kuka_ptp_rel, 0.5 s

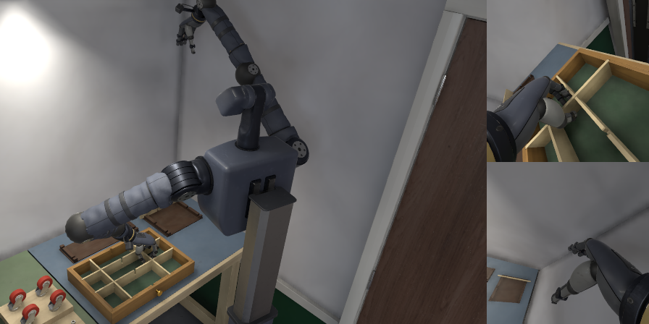R joints 134 -7 -95 9 -83 96 -164, 629 -84 815, 0 0 -100, 100 0 0, 96, tips 15 -12 123, 21 106 124, 4 106 125, -13 107 122, -28 104 102. L joints 32 59 -80 97 108 -38 -87, 325 208 51, -4 -10 -99, 6 99 -10, 21, tips 16 -29 124, 22 -66 126, 2 -64 124, -9 -33 67, -20 -33 62. Torso joints 925. Base. Camera -917 795 1301, 68 -55 -49, -57 -81 12

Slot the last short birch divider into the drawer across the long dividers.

R: PTP_REL {A1 -0.12, A2 -0.95, A3 -0.06, A4 -1.98, A5 -0.06, A6 0.08, A7 -1.03}
L: PTP_REL {A1 3.82, A2 6.09, A3 1.46, A4 10.40, A5 -3.01, A6 -2.63, A7 8.96}
L: GRIP(23.0)
L: SET_thumb({thumb_x -1.2, thumb_y 0.5, thumb_z 0.4})
L: SET_index({index_x -0.8, index_y -1.2, index_z -0.4})
L: SET_middle({middle_x 1.0, middle_y -1.1, middle_z 1.0})
